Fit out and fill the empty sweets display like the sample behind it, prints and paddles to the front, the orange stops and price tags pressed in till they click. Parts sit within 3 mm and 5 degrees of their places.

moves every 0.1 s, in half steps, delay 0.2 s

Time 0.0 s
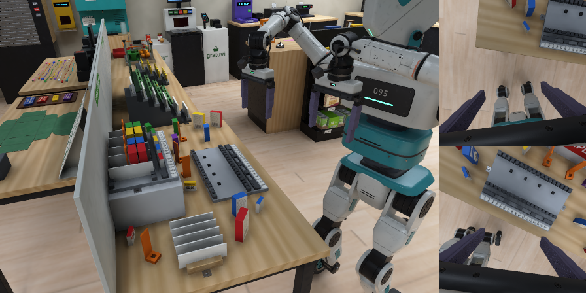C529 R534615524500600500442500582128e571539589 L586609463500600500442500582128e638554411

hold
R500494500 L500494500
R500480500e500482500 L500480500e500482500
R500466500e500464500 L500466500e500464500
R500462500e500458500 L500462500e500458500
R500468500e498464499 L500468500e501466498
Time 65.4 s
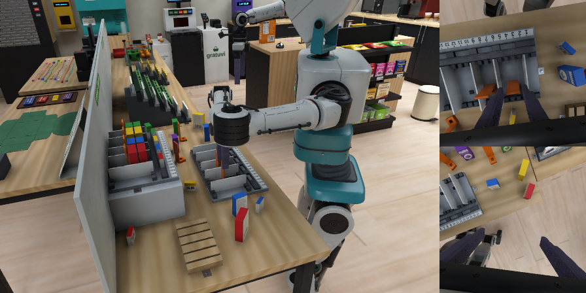C529 R523606604500600500522500598128e595530620 L501649487500600500530500405042e507577412

L426498489496522514500
L394526483494538528500e500504500
L386550481496542533500e502512495
L393564485499540532500
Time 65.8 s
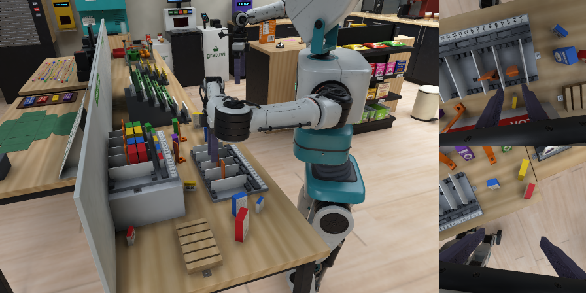C529 R523606604500600500522500598128e595530620 L488644485493600499520500402042e507574412

L426574489499524522500
L461574494500508509500
L483548499
hold
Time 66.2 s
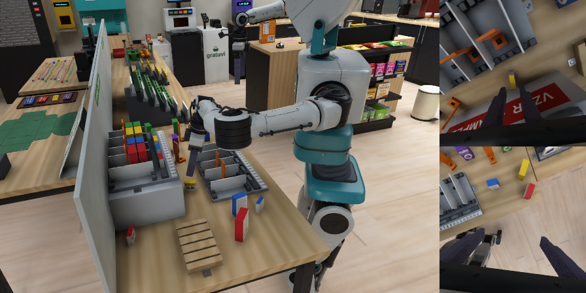C529 R523606604500600500522500598128e595530620 L469658482475597500497500400030e507579411

hold
hold
L503524499
L504546500500498500500
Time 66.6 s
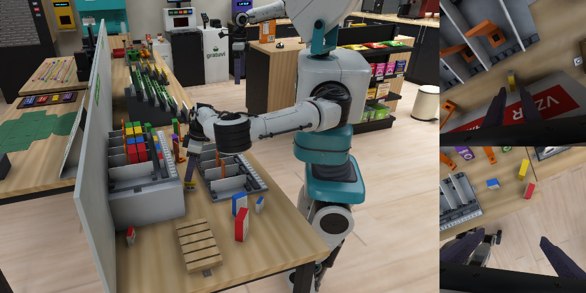C529 R523606604500600500522500598128e595530620 L468662482474597501497500400030e507582411

L504548502
L502536501500498500470
L500520500
hold
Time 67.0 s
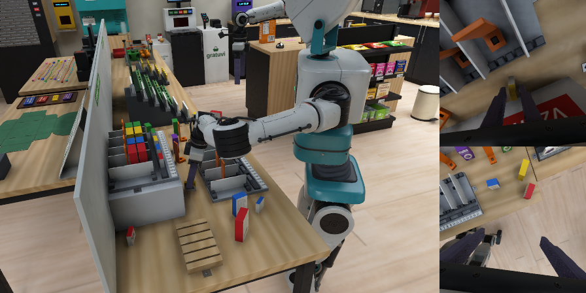C529 R523606604500600500522500598128e595530620 L469670482475597501498500400030e507585412

hold
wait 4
L500494500
L501468503
L502440510
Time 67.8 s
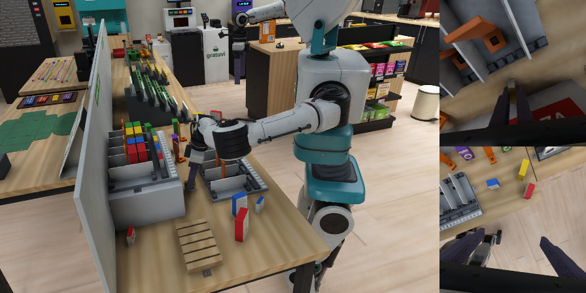C529 R523606604500600500522500598128e595530620 L469672482475597501498500400013e507587412

L512422532e489460519
Re500496500 L520418557498494499500e481458546
L523440570498468499500e473468574
L527468571500444500500
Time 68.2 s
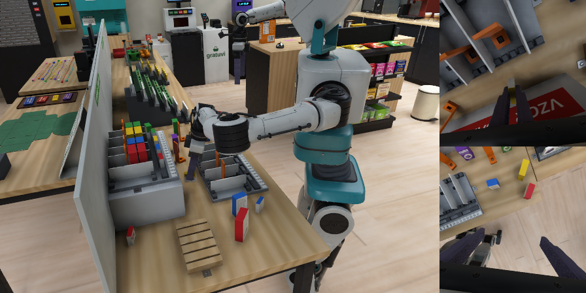C529 R523606604500600500522500598128e595529620 L470660485474597501498500400013e506581413

L526484564500432500500
L526492554500428500500
L529494548500428500500
L534494546502428501500
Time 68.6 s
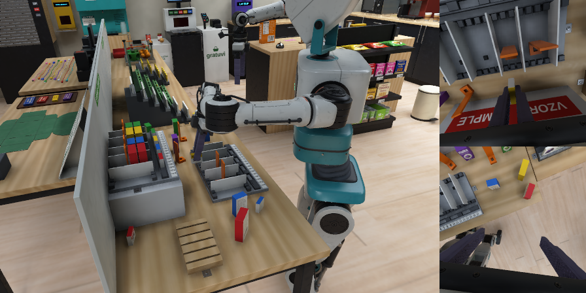C529 R523606604500600500522500598128e595530620 L475651500476597491534500406013e501577432

L538494543502428501500
L543494541500428500500e504498563
L547494537500428500500
L551494534500428500500
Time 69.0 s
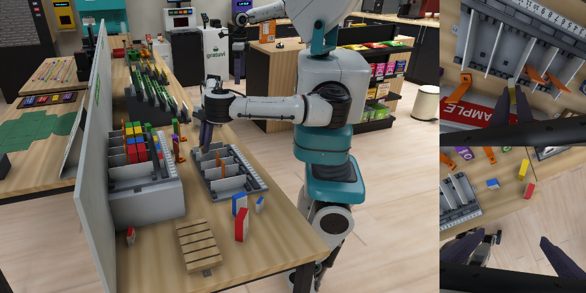C529 R523606604500600500522500598128e595530620 L483650511484597480579500438013e500578449

L554494531500428500500
L559494531500428500500e507506534
L571500532500432500500e508488530
L583510535500442500500e508490530
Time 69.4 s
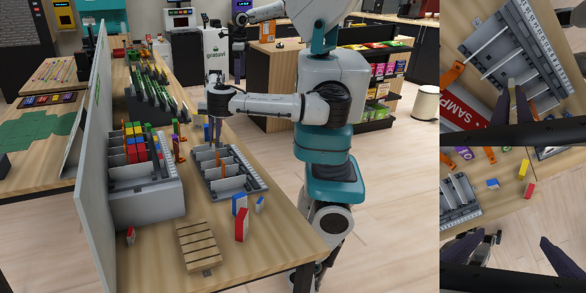C529 R523606604500600500522500598128e595529620 L494648518497597474599500489013e501579461

L577538533500466500500e507516527
L561562525501488498500e507536523
L536570516e506536516
L515562507
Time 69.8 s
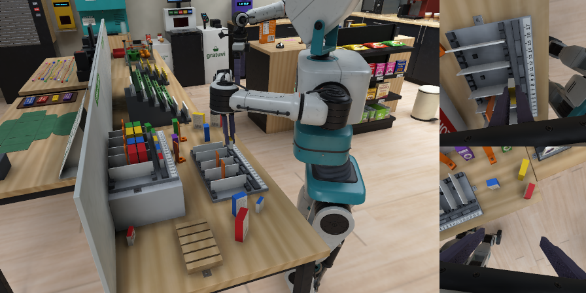C529 R523606604500600500522500598128e596530620 L510652526507597475596501529013e503580468

L504536502
hold
hold
hold
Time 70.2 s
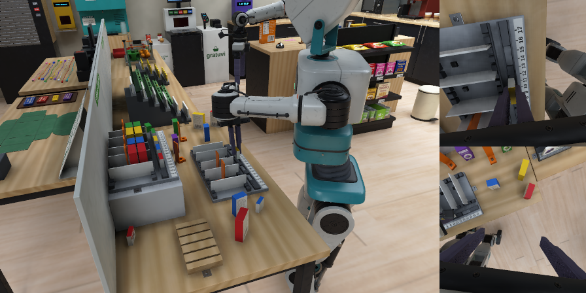C529 R523606604500600500522500598128e596530620 L516664528508597475595499530013e504586471

L500506500
L500512500
L502516501
L502518501499500502500
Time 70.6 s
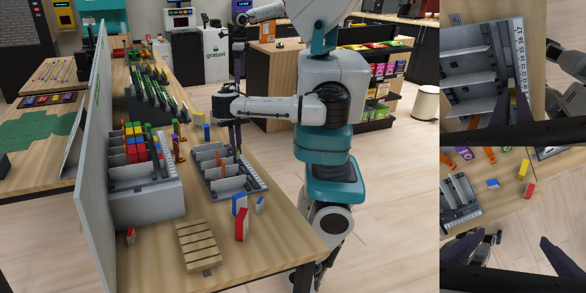C529 R523606604500600500522500598128e595530620 L516665528508597476595500530013e504587470

L500518500
L498518499
L498522499
L498528499
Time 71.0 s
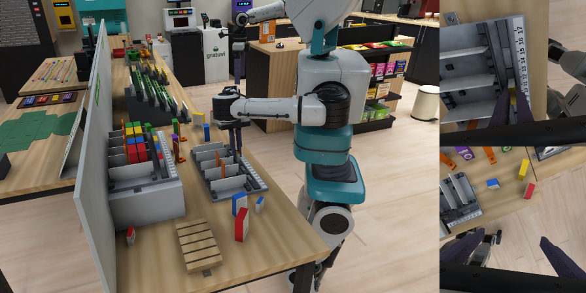C529 R523606604500600500522500598128e595530620 L516668528508597475595500530013e505588471

L498530499
hold
hold
L498514499
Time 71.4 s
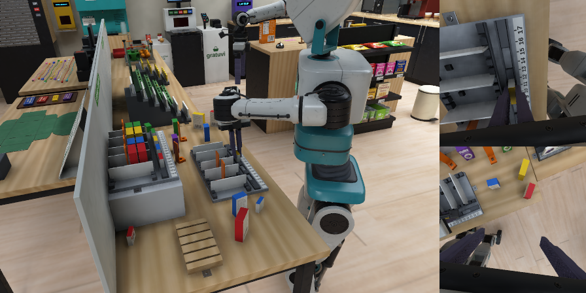C529 R523606604500600500522500598128e595530620 L516669528508597475595500530013e505589471

L498502499500500500511
L498500499
L498500499500500500500
hold
L500498500
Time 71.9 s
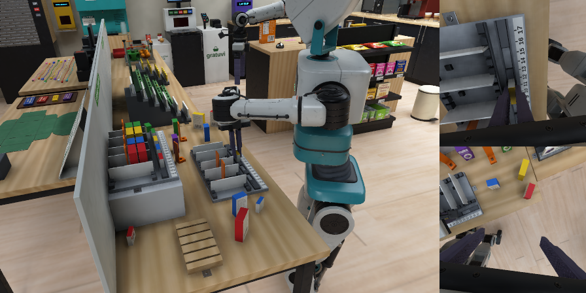C529 R523607604500600500522500598128e596530620 L516669528508597475595500530014e504589471

L500490500
L500478500
L500448500
L501420494
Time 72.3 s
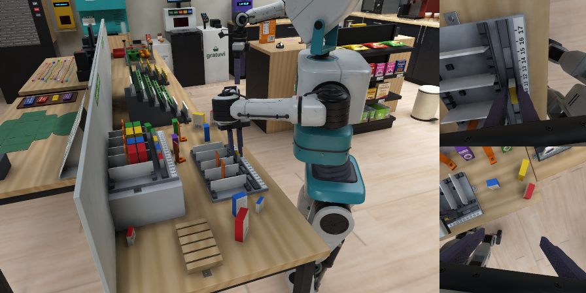C529 R523606604500600500522500598128e596530620 L516668528508597475595500530024e504589471

Re499500502 L500408467e488446464
L498412436500498500536e483444435
L498436407500496500500
L497466385500492500500
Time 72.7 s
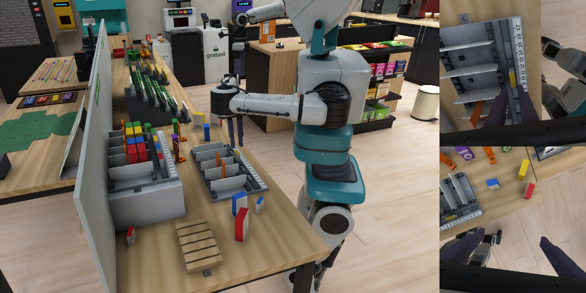C529 R523606604500600500522500598128e595530620 L516652525507597476595500530024e503580467

L497490376503482499500
L498502374504474500500
L500508373505468502500e525502351
L499510375505462502500e543502346
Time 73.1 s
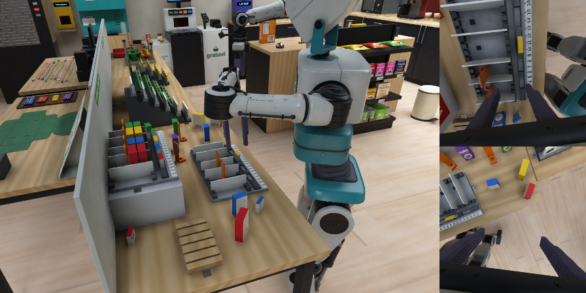C529 R523606604500600500522500598128e595530621 L515643501508597478593500537060e500575441

L492510376507458503500
L483510376506458505500
L469510379504460506500
L452510386504460506500
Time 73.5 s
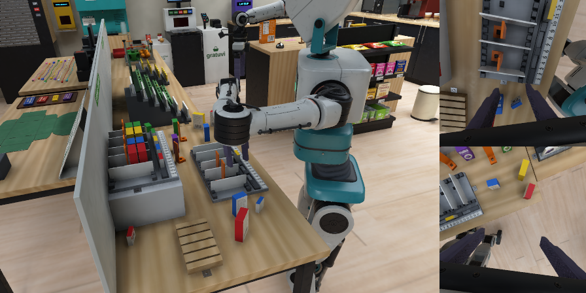C529 R523606604500600500522500598128e595529621 L514644474510599487579500561060e509576407

L435510396506458507500
L417510406505458509500
L402510421502460510500
L391510436502460510500
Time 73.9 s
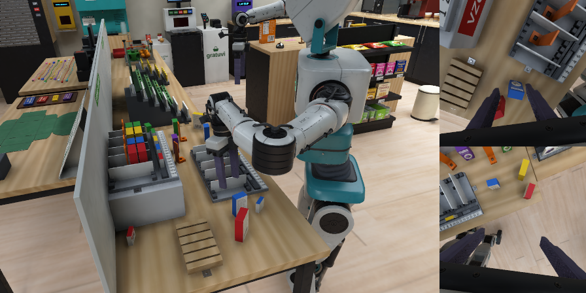C529 R523606604500600500522500598128e595529621 L504646449508600496556499583060e529579384

Re501500498 L381508448502460510500e484496510
L376508459501460512500
L373508465500460511500
L373508469500462511500
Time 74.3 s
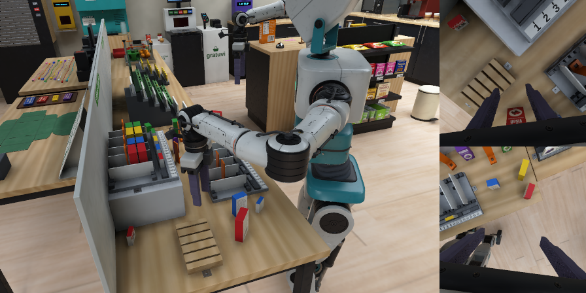C529 R523606604500600500522500598128e595529620 L480648434503600500528499596060e533580381

L371508470500468511500
L375510470499474508500
L391518475499484506500e442504566
L406528480498492505500e446504570
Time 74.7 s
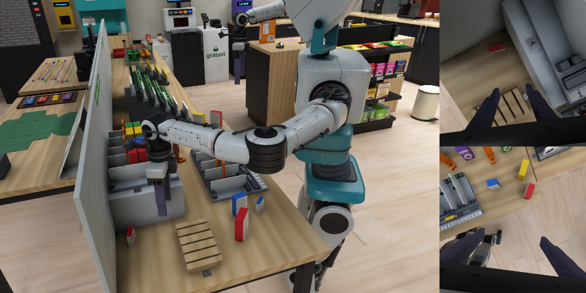C529 R523606604500600500522500598128e595529620 L453650426496600501500499600060e522581390

L420536482
L443550490498500504500
L469552497
L487530501
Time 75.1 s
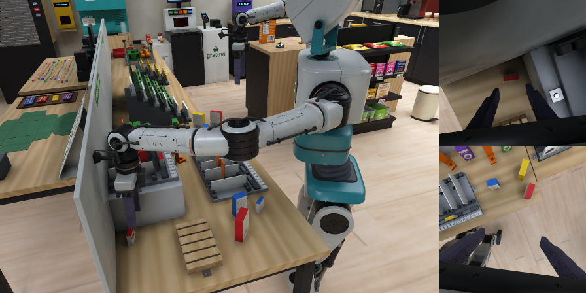C529 R523606604500600500522500598128e596530620 L432656420494600500491500600060e510583406

L495508502
hold
hold
hold
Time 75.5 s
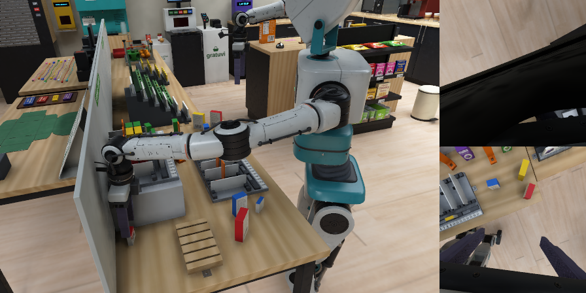C529 R523606604500600500522500598128e595530620 L428662419493600500491500600060e507586412

L501524503
L503544503
L501546503
L500536500500500500460
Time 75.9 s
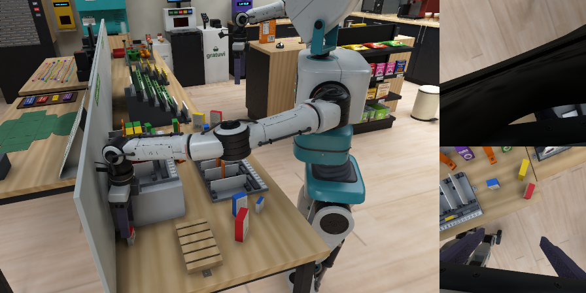C529 R523606604500600500522500598128e595530620 L428664419493600499491500600060e507587412

L500520500500500500460
L499506502500500500460
L499500502500500500460
L500498500500500500490
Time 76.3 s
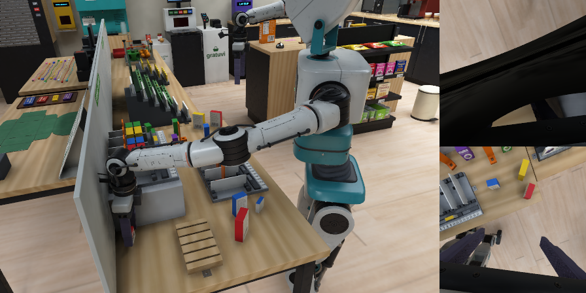C529 R523606604500600500522500598128e595530620 L428672420493600499492500600056e507591414

L501498498500500500490
L501500498500500500490
L500500500
L502496501
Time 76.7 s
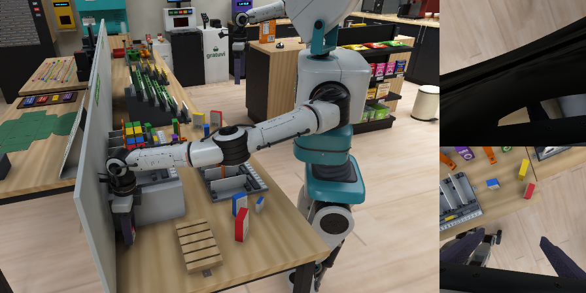C529 R523606604500600500522500598128e595530620 L428672420493600499492500600043e507591414

L514474504
L532454506
L559456511500498500500
L579468516e551472420
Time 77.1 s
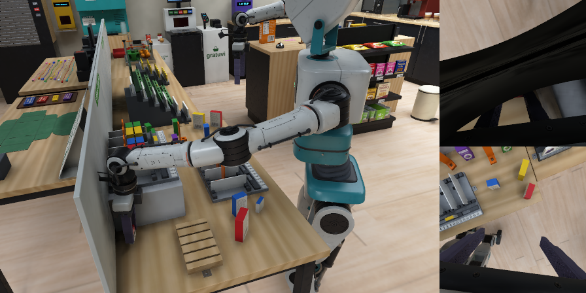C529 R522606604500600500522500598128e595530620 L429670420493600499492500600043e508590411

L595476519501498498500
L608478522502496496500
L618476525501494498500
L621476528501494498500
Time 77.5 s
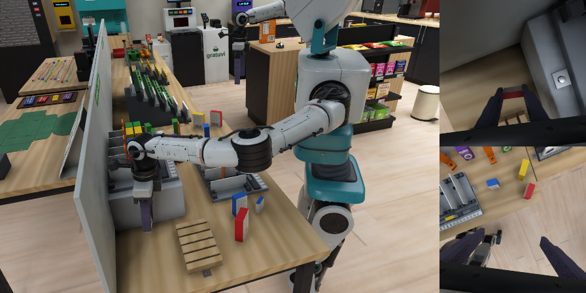C529 R523606604500600500522500598128e595529620 L446662423492600499490501600043e519584394

L619476534502494496500
L615476541502494496500
L610476552501494498500
L604476562501492498500
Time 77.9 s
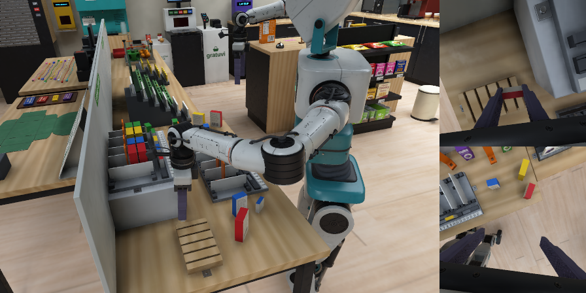C529 R523606604500600500522500598128e595529620 L472657429492600499485500599043e533582381

Re500502500 L597476572502492496500e491488505
L588474583502494496500
L579474593501494498500
L570476602499494497500
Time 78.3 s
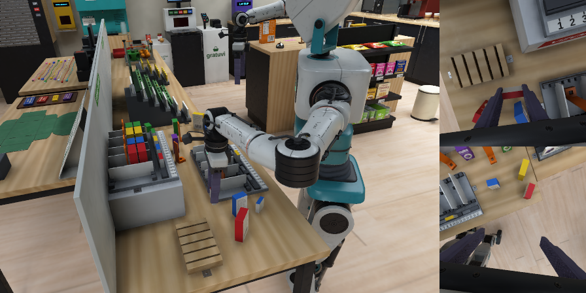C529 R523606604500600500522500598128e595530620 L495651442492600498480500598043e537581378

L562478607501494498500
L557482611502494496500e409482595
L555492612501494498500e411484616
L553510612501494498500e421496627
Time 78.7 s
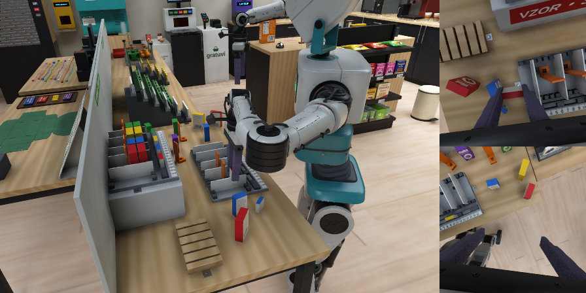C529 R523606604500600500522500598128e595530620 L510646464492600497475500597043e522579390

L548536603503494499500
L537568583
L527584556503498499500
L513578530
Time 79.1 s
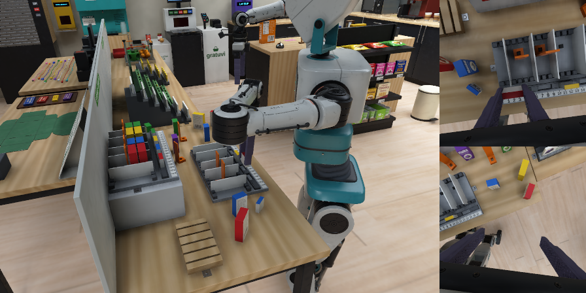C529 R523606604500600500522500598128e595529620 L522648487493600497470501596043e504578418

L504556511
L501526503
hold
hold
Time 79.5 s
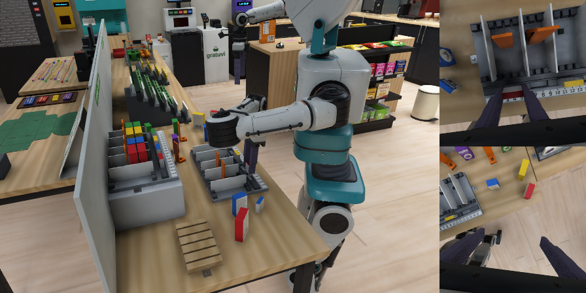C529 R523606604500600500522500598128e595530620 L526664495493600498470500595043e502588428

L501506498
L503512499
L502516501
L502518501
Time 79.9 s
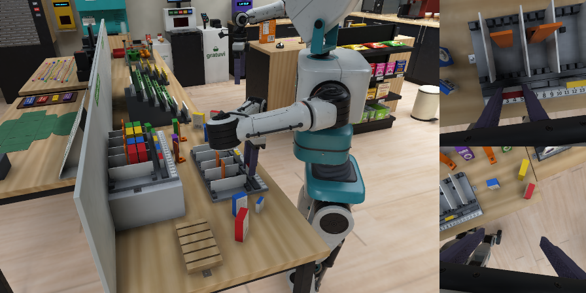C529 R523606604500600500522500598128e595530620 L526665495493600498470500595043e502589428

L500520500
L500520500e500504504
L500522500
L500526500
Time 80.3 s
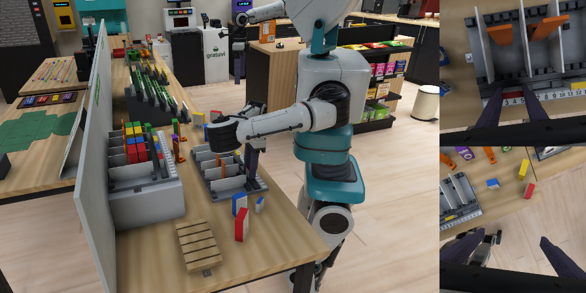C529 R523606604500600500522500598128e595530620 L526669495493600498470500595043e502591428

L500528500
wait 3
L500514500
L500504500500500500511
L500500500
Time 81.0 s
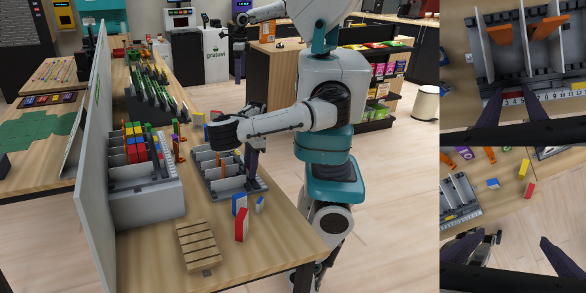C529 R523606604500600500522500598128e595530620 L526669495493600498470500595043e502590428

hold
hold
hold
hold
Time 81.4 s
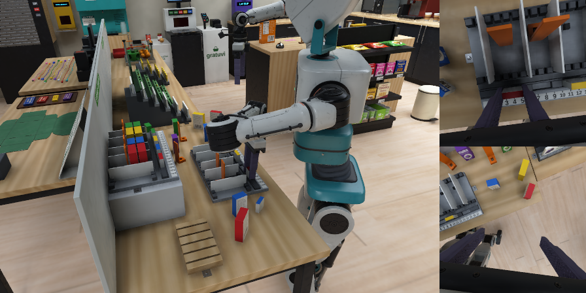C529 R523606604500600500522500598128e595530620 L526669495493600498470500595043e502590428

L500498500
L500492500
L500480500
L498454499
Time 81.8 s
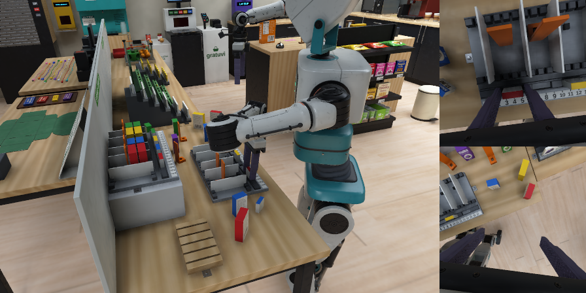C529 R523606604500600500522500598128e595530620 L526669495493600498470500595054e502590428

L497434492
L488432464
L474442431
L462456404e550468380
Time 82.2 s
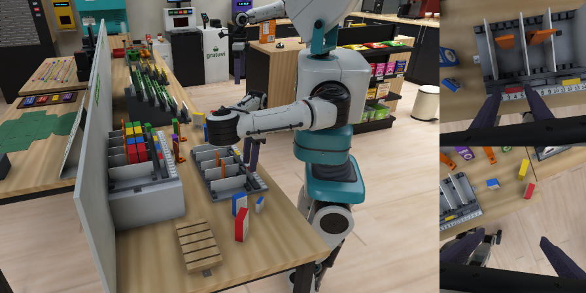C529 R523606604500600500522500598128e595530620 L526657493493600498470500595054e502585427

L457466391e571478367
L457472386e589486367
L456472384
L454470383
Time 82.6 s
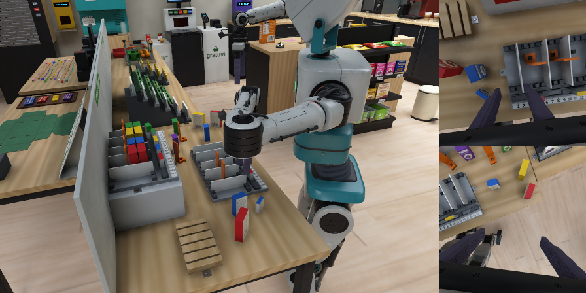C529 R523607604500600500522500598128e595529621 L517648472493600498470499595054e513578402

L456472384
L456472388
L460474399
L476486437
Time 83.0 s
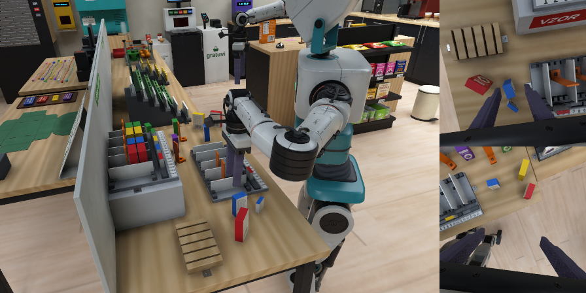C529 R523606604500600500522500598128e595529621 L507641446493600499470499595054e536578379

L492496479
hold
hold
hold
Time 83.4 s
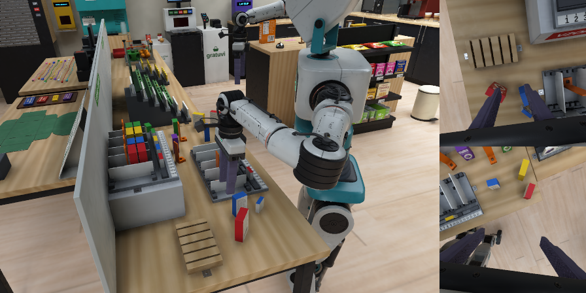C529 R523606604500600500522500598128e595529621 L503638435493600498470500595054e548579373

hold
B500500501
B500500505
B500500511
B500500518
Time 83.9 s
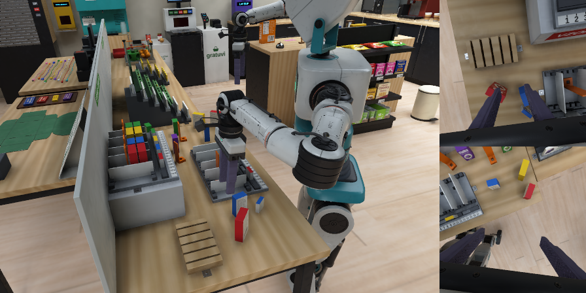C529 R522606604500600500521500598128e595529620 L503638435493600498469500595054e547579373

B500500523
R498500499 B499500529
B499500534
L501500498 B500500539
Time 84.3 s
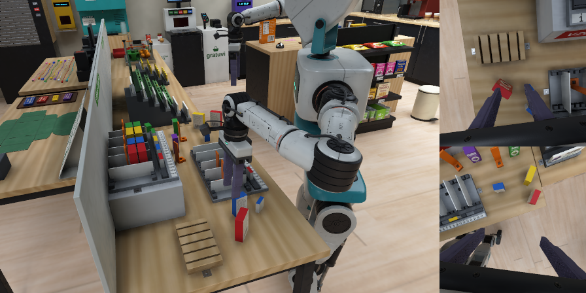C529 R516606599500600500515500599128e589529620 L507638429493600497464500593054e554579371

B500500545
B499500550
B499500554
R501498498 B499500558
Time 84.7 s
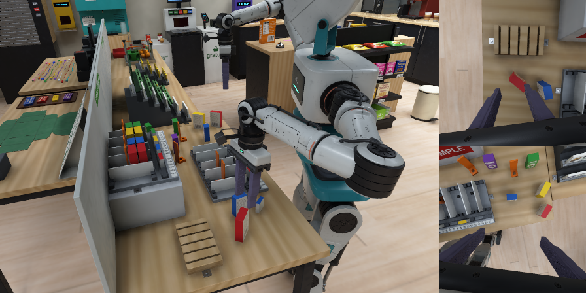C529 R504606587500600500503500600128e575529617 L518638417494600496452500588054e570579366

B500500562
B500500566
L501500498 B499500570
B499500573
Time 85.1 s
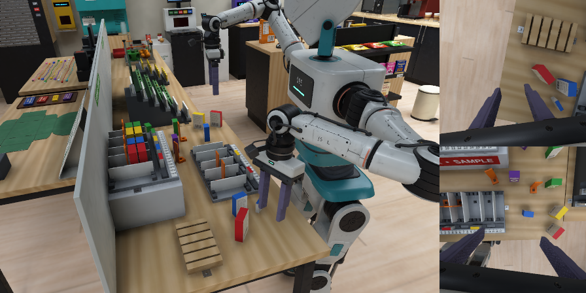C529 R491606567500600500484500599128e555529610 L535638403494600495437500577054e595579362

B499500576
B499500578
B499500579
R501500498 L502500501500498500500 B499500581
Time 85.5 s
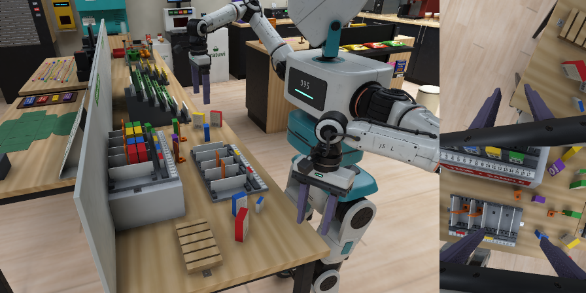C529 R479606540500600500462500592128e532529597 L560638390496600494421500561054e627579364

B499500583
B499500583
B499500583
B499500583
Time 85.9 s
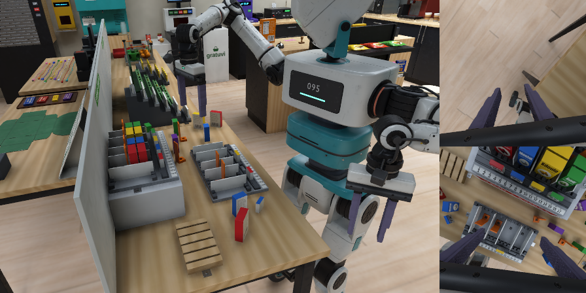C529 R474606507500600500440500580128e510529576 L590638383497600493408500538054e661579375

B499499583
B499499582
B499500580
B499500578
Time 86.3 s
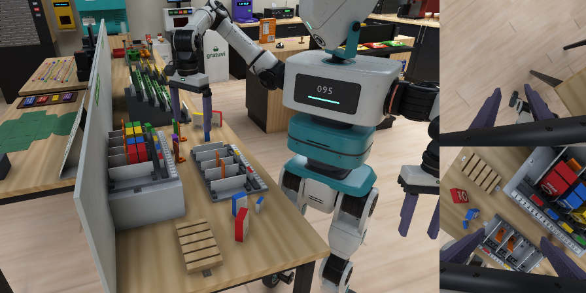C529 R477606474500600500421500562128e495529550 L621638384499600493401500513054e692579394

R500500500 B500500576
B500500574
B499500571
B499500567
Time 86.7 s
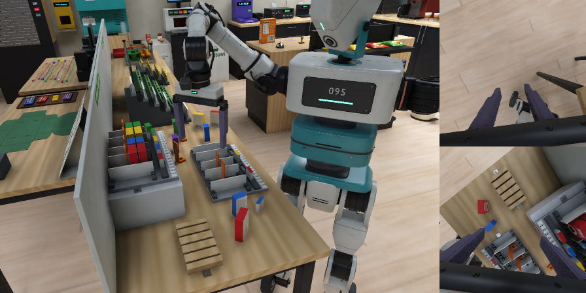C529 R487606444500600500409500541128e486529522 L649638391501600493401500489054e716579419

L500500500 B499500564
B499500560
B500500555
R499500502 B500500551
